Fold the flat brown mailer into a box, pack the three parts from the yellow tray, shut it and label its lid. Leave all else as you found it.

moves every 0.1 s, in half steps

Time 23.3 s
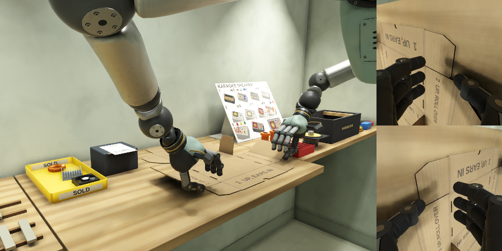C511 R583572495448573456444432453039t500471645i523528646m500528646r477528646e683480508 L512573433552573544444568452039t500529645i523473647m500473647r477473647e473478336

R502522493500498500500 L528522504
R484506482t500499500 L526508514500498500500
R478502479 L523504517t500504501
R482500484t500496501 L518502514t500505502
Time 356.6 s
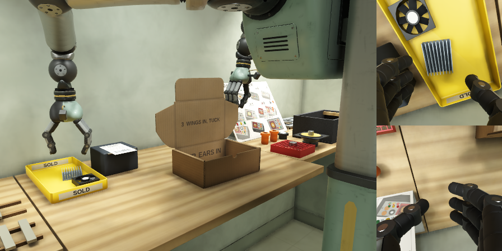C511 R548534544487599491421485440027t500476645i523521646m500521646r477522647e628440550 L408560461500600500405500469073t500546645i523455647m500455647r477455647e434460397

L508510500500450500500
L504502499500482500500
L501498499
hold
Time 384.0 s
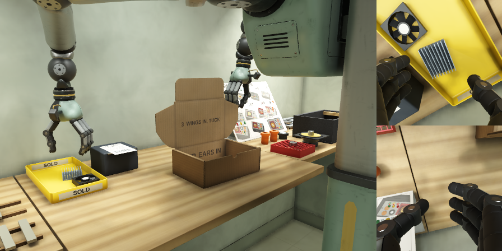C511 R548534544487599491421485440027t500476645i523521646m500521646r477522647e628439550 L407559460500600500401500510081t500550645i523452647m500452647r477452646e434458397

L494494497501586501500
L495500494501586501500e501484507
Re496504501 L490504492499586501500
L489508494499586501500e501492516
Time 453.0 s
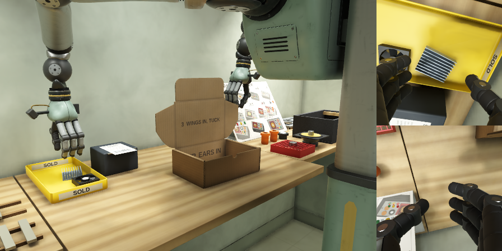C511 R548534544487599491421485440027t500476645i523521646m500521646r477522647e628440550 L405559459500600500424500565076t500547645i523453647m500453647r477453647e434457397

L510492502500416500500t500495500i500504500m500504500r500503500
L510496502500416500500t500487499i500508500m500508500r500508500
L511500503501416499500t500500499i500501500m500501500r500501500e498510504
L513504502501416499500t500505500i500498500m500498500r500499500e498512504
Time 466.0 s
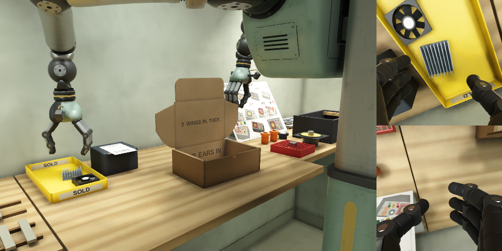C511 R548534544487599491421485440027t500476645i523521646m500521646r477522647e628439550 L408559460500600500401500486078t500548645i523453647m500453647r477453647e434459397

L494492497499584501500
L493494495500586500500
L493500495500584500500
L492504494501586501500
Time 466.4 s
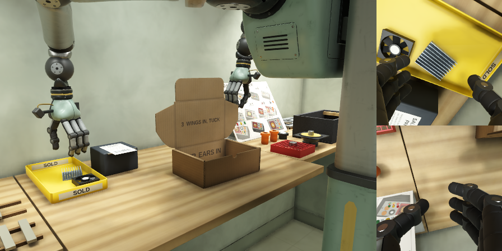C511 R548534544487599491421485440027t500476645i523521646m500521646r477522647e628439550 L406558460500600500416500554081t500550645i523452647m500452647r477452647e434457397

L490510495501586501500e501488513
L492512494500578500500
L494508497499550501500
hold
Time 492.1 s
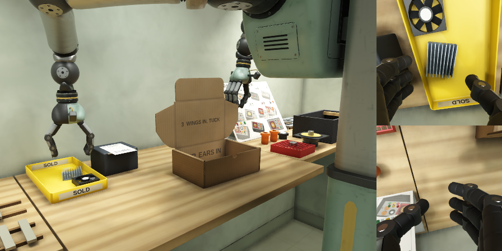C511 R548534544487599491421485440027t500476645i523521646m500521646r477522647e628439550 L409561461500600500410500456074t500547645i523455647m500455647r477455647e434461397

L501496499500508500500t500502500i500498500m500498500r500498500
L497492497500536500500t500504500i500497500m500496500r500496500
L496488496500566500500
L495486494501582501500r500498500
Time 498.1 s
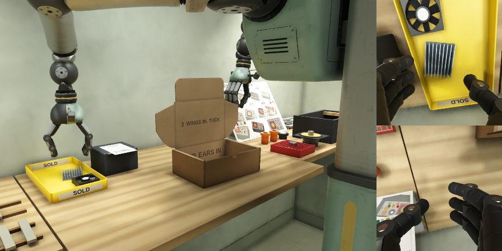C511 R548534544487599491421485440027t500476645i523521646m500521646r477522647e628440550 L408561461500600500410500457069t500544645i523457647m500457647r477457647e434461397

L500492497500536500500t500502500i500498500m500498500r500498500
L497486497500570500500t500506500i500495500m500495500r500495500
L496484496500582500500i500494500m500494500r500495500
L495488494500582500500i500496500m500496500r500496500
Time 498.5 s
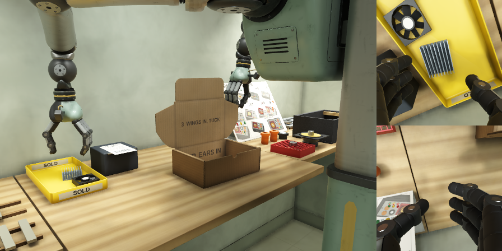C511 R548534544487599491421485440027t500476645i523521646m500521646r477522647e628440550 L408559460500600500400500495077t500548645i523454647m500454647r477454647e434459396

L493492495500584500500
L494496497499584501500
L493498495499582501500e499486511
L492504494500582500500e501486513
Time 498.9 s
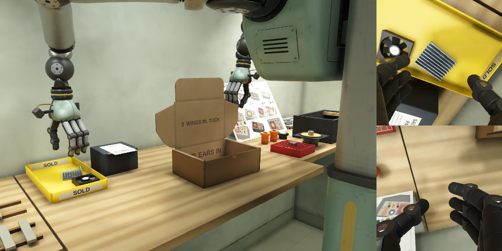C511 R548534544487599491421485440027t500476645i523521646m500521646r477522647e628440550 L406558459500600500416500555080t500550645i523452647m500452647r477452647e434457397

L492508494500584500500e501492513
L492514494501578501500e502492514
L496510496501548501500e502496511
Le501500507
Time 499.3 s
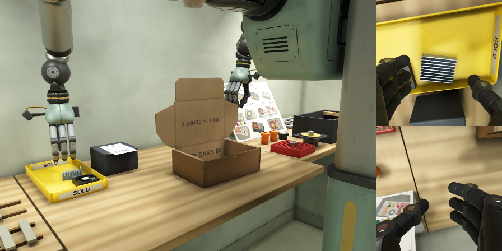C511 R548534544487599491421485440027t500476645i523521646m500521646r477522647e628440550 L404561459500600500454500589080t500550645i523452647m500452647r477452647e434454399

L504498499500502500500
hold
L503498497500494500500t500497500i500501500m500502500r500502500
L506492500500464500500m500501500r500501500
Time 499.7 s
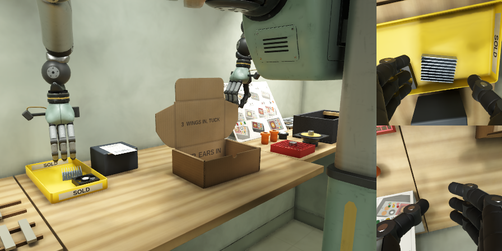C511 R548534544487599491421485440027t500476645i523521646m500521646r477522647e628440550 L404561459500600500454500589080t500549645i523452647m500452647r477452647e434455398

L507488502500434500500t500490500i500504500m500504500r500504500
L510486502500420500500t500498500i500502500m500502500r500502500
L511488503500416500500t500496500i500503500m500503500r500503500
L511492503500416500500t500488499i500508500m500508500r500508500
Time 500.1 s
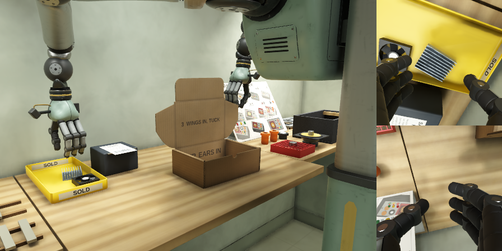C511 R548534544487599491421485440027t500476645i523521646m500521646r477522647e628440550 L406558459500600500414500551072t500544645i523455647m500455647r477455647e434457397

L510496502501416499500t500502500i500501500m500501500r500501500
L511500503501416499500i500499500m500498500r500498500
L514504503500416500500m500496500r500496500
L514510503500416500500e498514510
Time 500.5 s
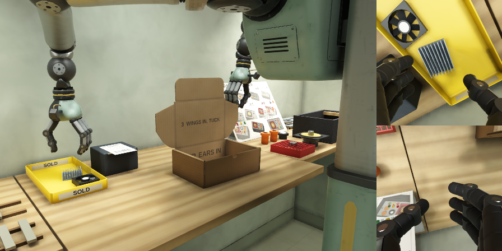C511 R548534544487599491421485440027t500476645i523521646m500521646r477522647e628440550 L408559460500600500400500491071t500544645i523456647m500456647r477456647e434460396

L514512503500422500500e501512510
L510508502500452500500
L504502499500482500500t500501500
hold
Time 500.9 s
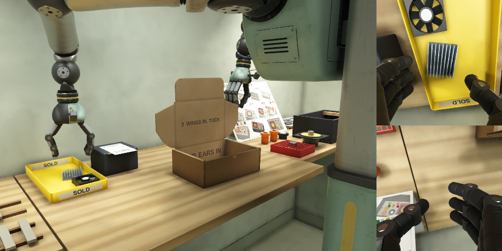C511 R548534544487599491421484440027t500476645i523521646m500521646r477522647e628440550 L409561461500600500411500455073t500546645i523456647m500455647r477455647e434462397

hold
L497492497500536500500t500502500i500498500m500498500r500498500
L494486497500570500500t500504500i500496500m500496500r500496500
L494486497500584500500
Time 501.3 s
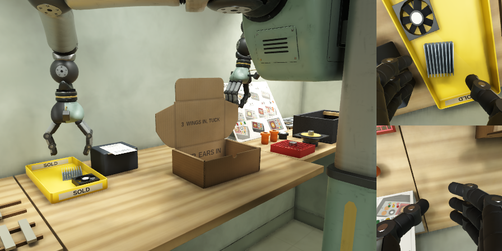C511 R548534544487599491421485440027t500476645i523521646m500521646r477522647e628440550 L409560461500600500404500471075t500547645i523455647m500454647r477454647e434460397

L495488494500586500500r500498500
L493492495500586500500m500499500
L493496495500586500500e499480511
L493498495501586501500
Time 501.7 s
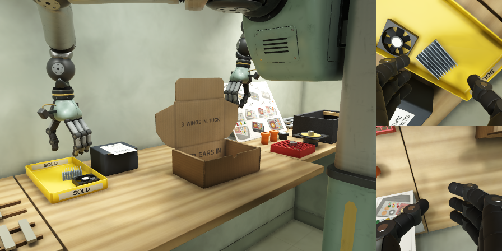C511 R548534544487599491421485440027t500476645i523521646m500521646r477522647e628440550 L407558460501600500409500541080t500550645i523452647m500452647r477452647e434457397

L492502494500586503500
L490510492499584501500
L490512495500578500500
L494508497500550500500
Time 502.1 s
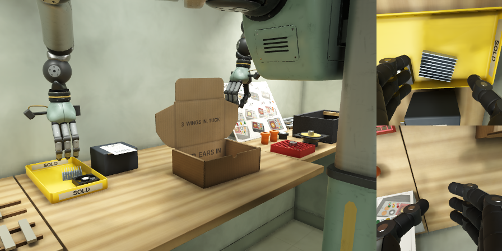C511 R548534544487599491421485440027t500476645i523521646m500521646r477522647e628440550 L405560459500600500445500583081t500550645i523452647m500452647r477452647e434455398

hold
hold
hold
L504492499500464500500t500497500i500503500m500503500r500503500
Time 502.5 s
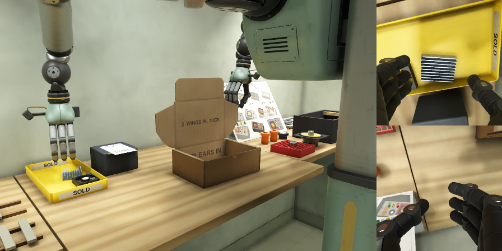C511 R548534544487599491421485440027t500476645i523521646m500521646r477522647e628440550 L404561459500600500457500590081t500550645i523452647m500452647r477452647e434455399

L508488500500430500500t500493500
L510488502500418500500t500499500i500501500m500501500r500501500
L510490502500418500500t500499500i500501500m500501500r500501500
L510492502500418500500t500490499i500506500m500506500r500506500
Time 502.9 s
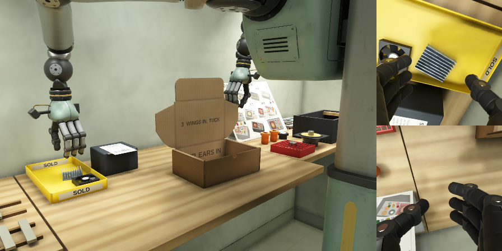C511 R548534544487599491421485440027t500476645i523521646m500521646r477522647e628440550 L405559459500600500420500560075t500546645i523454647m500454647r477454647e434457397

L510494502501418499500t500501500i500501500m500501500r500501500e499506501
L510498502501416499500t500497500i500502500m500503500r500502500e498504504
L511502503500416500500t500504500i500498500m500498500r500498500e501512507
L514510503500416500500
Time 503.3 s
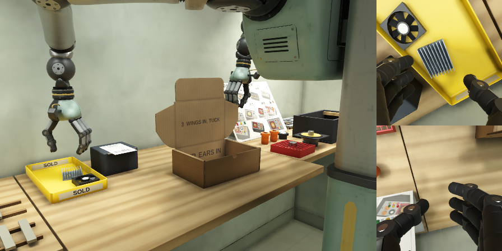C511 R548534544487599491421484440027t500476645i523521646m500521646r477522647e628440550 L407558460500600500400500494070t500544645i523457647m500456647r477456647e434459397

L511516503500424500500
L507510502500452500500
hold
hold
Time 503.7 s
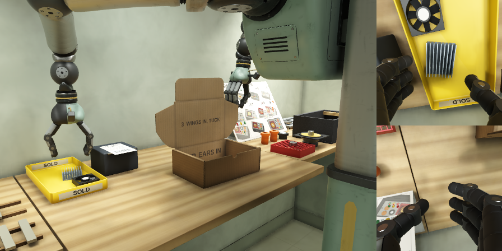C511 R548534544487599491421485440027t500476645i523521646m500521646r477522647e628440550 L409561461500600500409500458073t500546645i523455647m500455647r477455647e434462397

hold
L499492496500534500500t500504500i500496500m500497500r500497500
L496486496500568500500r500496500
L494486497500580500500m500497500
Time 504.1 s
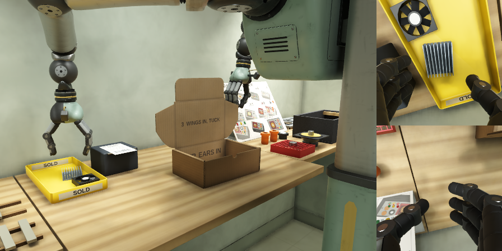C511 R548534544487599491421485440027t500476645i523521646m500521646r477522647e628440550 L408560461500600500402500481077t500548645i523453647m500453647r477453647e434461397

L494488497500582500500
L495492494500582500500e500480508
L493494495501582501500
L493498495500582503500
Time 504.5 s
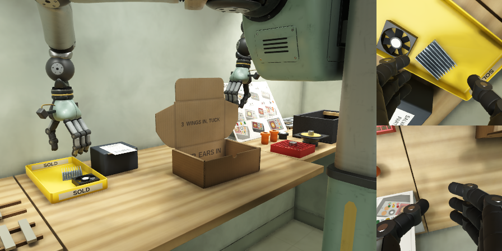C511 R548534544487599491421485440027t500476645i523521646m500521646r477522647e628440550 L406558460500600500409500542080t500550645i523452647m500452647r477452647e434457397

L493502495499580501500
L492510494500580500500
L490514495500574500500
L494510497500548500500
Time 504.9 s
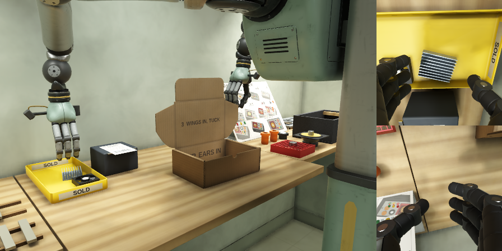C511 R548534544487599491421485440027t500476645i523521646m500521646r477522647e628440550 L404560459501600500447500585080t500550645i523452647m500452647r477452647e434456399

hold
hold
L501496499501500501500
hold
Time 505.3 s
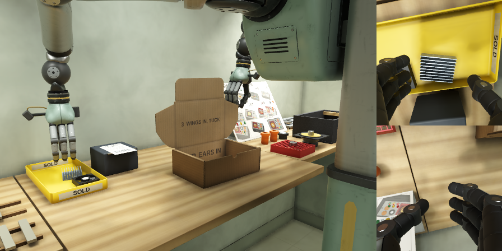C511 R548534544487599491421485440027t500476645i523521646m500521646r477522647e628440550 L404561459500600500454500589080t500550645i523452647m500452647r477452647e434456399

hold
L506492500500466500500t500497500i500501500m500501500r500501500
L508488500500432500500t500494500i500504500m500505500r500505500
L511488501500418500500e499502501
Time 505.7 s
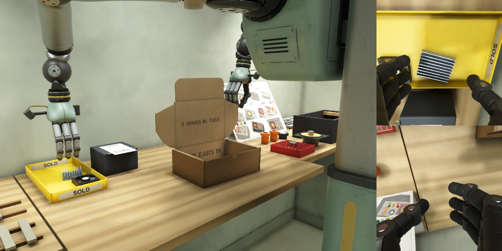C511 R548534544487599491421485440027t500476645i523521646m500521646r477522647e628440550 L404560459500600500434500575077t500548645i523453647m500453647r477453647e434456398

L511490501500418500500i500505500m500505500r500505500
L510490502500416500500i500505500m500504500r500505500
L508496500501418499500
L510500502501420499500i500500499m500501500r500501500
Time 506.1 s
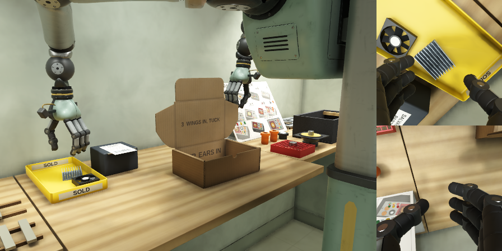C511 R548534544487599491421485440027t500476645i523521646m500521646r477522647e628439550 L406558460500600500403500523068t500544645i523458647m500458647r477459647e434458397

L513504502501418499500t500494500i500502500m500503500r500502500
L514510503500418500500t500499500i500501500m500501500r500501500
L513512502500424500500t500497500i500502500m500502500r500502500
L507508502500452500500t500501500i500501500m500500499r500500499
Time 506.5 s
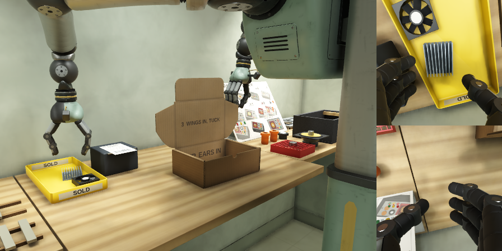C511 R548534544487599491421485440027t500476645i523521646m500521646r477522647e628439550 L408560461500600500405500470064t500542645i523459647m500460647r477460647e434462396

Lm500500499r500499500
Lm500499500r500499500
L501498499
L501498499500506500500t500502500i500498500m500498501r500499500
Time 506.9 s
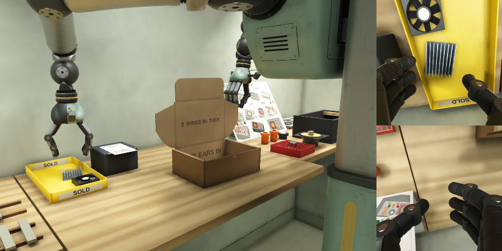C511 R548534544487599491421485440027t500476645i523521646m500521646r477522647e628439550 L409561461500600500410500457065t500542645i523460647m500459646r477459647e434462397

L500492497500534500500t500505500i500495500m500495500r500495500
L497486497500566500500t500508500i500492500m500493500r500492500e497484508
L493486495500582500500e500478508
L493488495500584500500e500484508
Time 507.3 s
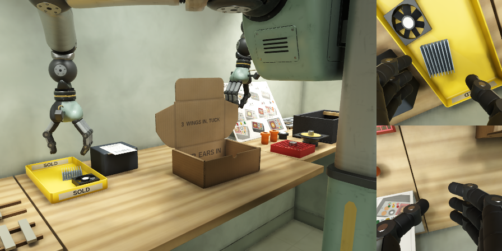C511 R548534544487599491421485440027t500476645i523521646m500521646r477522647e628440550 L408559461500600500400500496077t500548645i523453647m500453647r477453647e434459397

L496490496500584500500e500482508
L496496496499584501500
L493500495500584503500
L492504494500584500500
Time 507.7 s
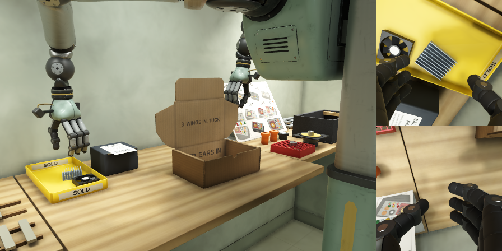C511 R548534544487599491421484440027t500476645i523521646m500521646r477522647e628440550 L406558460500600500417500556080t500550645i523452647m500452647r477452647e434456397

L492510494500582500500
L490512495499576501500
L494508497500548500500
L500502497500518500500
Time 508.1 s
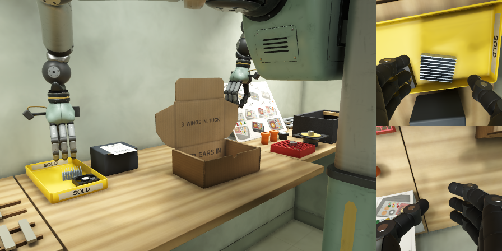C511 R548534544487599491421485440027t500476645i523521646m500521646r477522647e628440550 L404561459501600500455500589080t500550645i523452647m500452647r477452647e434456399

hold
hold
L503490500501464501500t500497500i500502500m500502500r500502500
L507486502501430501500t500494500i500505500m500505500r500505500
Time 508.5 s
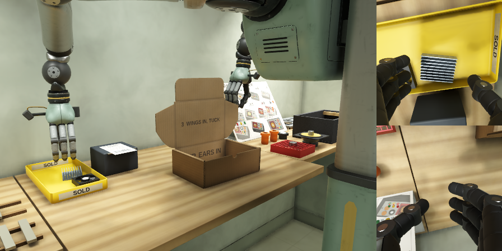C511 R548534544487599491421485440027t500476645i523521646m500521646r477522647e628440550 L404560459500600500448500585080t500550645i523452647m500452647r477452647e434456398

L510488499500416500500
L511490501501416499500t500498500i500501500m500501500r500501500e500506500
L508492500501416499500t500488499i500506500m500506500r500506500
L508496500500418500500t500501500i500502500m500501500r500502500
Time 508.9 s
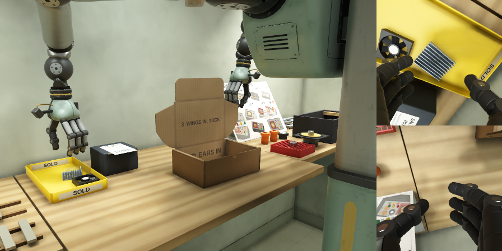C511 R548534544487599491421485440027t500476645i523521646m500521646r477522647e628439550 L406558460500600501408500539070t500544645i523456647m500456647r477456647e434457397

L511500501500416500500t500497500i500503500m500503500r500503500
L513502502501416499500t500503500i500499500m500499500r500499500
L511510501501418499500t500502500
L511514501500424500500
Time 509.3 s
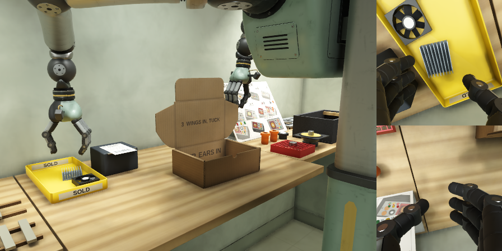C511 R548534544487599491421485440027t500476645i523521646m500521646r477522647e628439550 L407559460500600500401500485067t500543645i523458647m500458647r477458647e434461396

L507508502500452500500
L504500502500482500500
hold
hold
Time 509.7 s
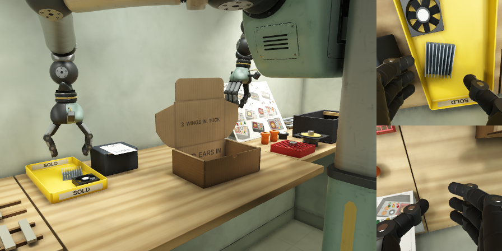C511 R548534544487599491421485440027t500476645i523521646m500521646r477522647e628439550 L409561460500600500410500457068t500544645i523458647m500458647r477458647e434463396

L499492499500536500500t500502500i500498500m500498500r500499500e501480510
L496488496500570500500t500505500i500495500m500495500r500495500e497472511
L494486497500582500500t500506500i500494500m500494500r500494500e501478510
L496488496500582500500e498486507
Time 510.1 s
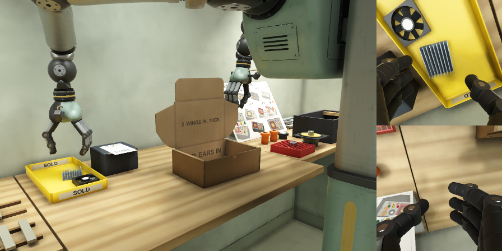C511 R548534544487599491421485440027t500476645i523521646m500521646r477522647e628439550 L408559460500600500400500497075t500547645i523454647m500454647r477454647e434458397

L494490497500582500500e498484510
L496496496499584501500
L494498497500582503500
L493504495500584500500
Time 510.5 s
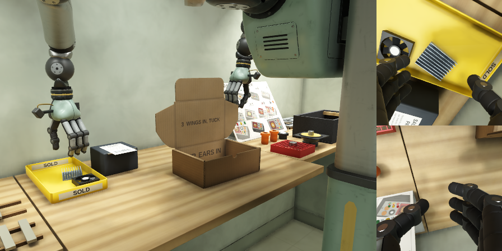C511 R548534544487599491421485440027t500476645i523521646m500521646r477522647e628439550 L406558460500600500413500549080t500549645i523452647m500452647r477452647e434455397

L490510495500582500500
L490514495500576500500
L496508496500548500500
hold
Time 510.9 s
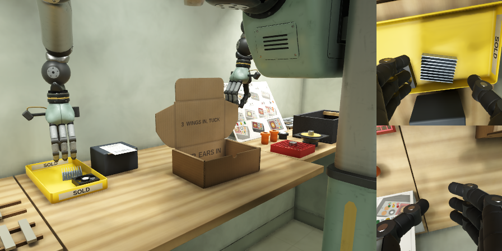C511 R548534544487599491421485440027t500476645i523521646m500521646r477522647e628439550 L404561459501600500454500589080t500550645i523452647m500452647r477452647e434455399

hold
hold
L506492500500466500500t500495500i500504500m500503500r500504500
L508488500500432500500i500505500m500505500r500505500
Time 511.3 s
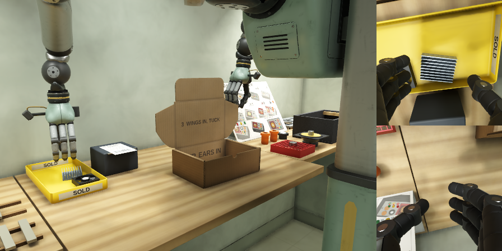C511 R548534544487599491421485440027t500476645i523521646m500521646r477522647e628439550 L404560459501600500447500585079t500549645i523452647m500452647r477452647e434455399

L510488502500420500500t500495500i500505500r500505500
L510488502500416500500i500501500m500501500r500501500
L508490503500418500500t500487499i500506500m500506500r500506500
L510496502500418500500t500501500i500501500m500502500r500501500
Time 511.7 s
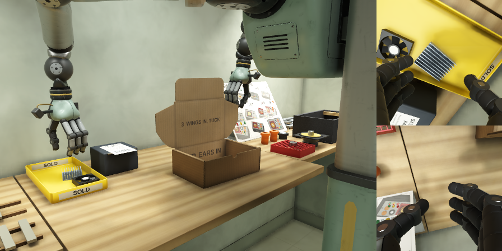C511 R548534544487599491421485440027t500476645i523521646m500521646r477522647e628439550 L406558460500600500411500546071t500545645i523456647m500456647r477456647e434457397

L511500503500418500500t500501500m500501500
L514504503501420499500r500499500
L511510503501418499500
L511514503500422500500e502516509
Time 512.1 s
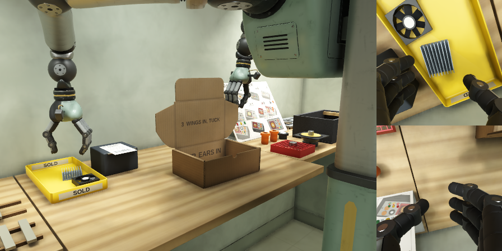C511 R548534544487599491421485440027t500476645i523521646m500521646r477522647e628439550 L408560461500600500402500479068t500543645i523458647m500458647r477458647e434461396

L507508502500452500500e501506510
hold
L501498499500498500500
hold
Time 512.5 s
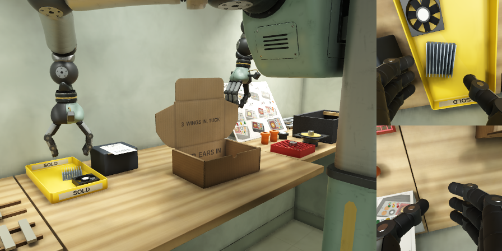C511 R548534544487599491421485440027t500476645i523521646m500521646r477522647e628439550 L409561461500600500409500459068t500544645i523458647m500458647r477458647e434462397

L501498499501506501500t500502500i500498500m500498500r500498500
L500492497501534501500t500505500i500495500m500495500r500495500
L496486496500566500500t500506500i500494500m500494500r500494500
L496486496499580501500
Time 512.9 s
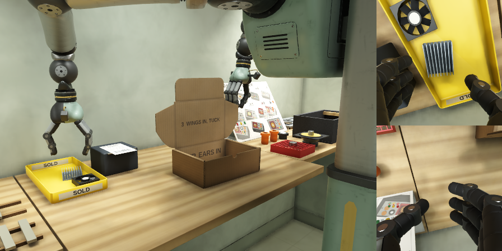C511 R548534544487599491421485440027t500476645i523521646m500521646r477522647e628439550 L408560461500600500402500482075t500547645i523454647m500454647r477454647e434460396

L496488496499584501500
L494492497500582500500t500502500
L493496495500582500500e499482511
L492498494500584500500
